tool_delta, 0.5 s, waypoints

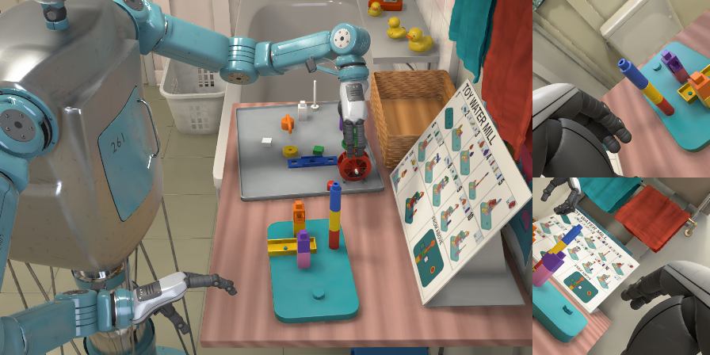R -138 831 755, 64 74 19, 71 -67 21, 96, tips 15 -12 123, 21 106 124, 4 106 125. L 153 746 1131, 0 100 0, -10 0 99, 39, tips 15 -20 124, 21 -74 125, 4 -74 125. Base. Camera 930, -2 59 81, 100 4 0

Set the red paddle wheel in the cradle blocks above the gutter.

R500500500t500500500i500500500m500500500 L459619566500500503500t500500500i500500500m500500501 B500500500
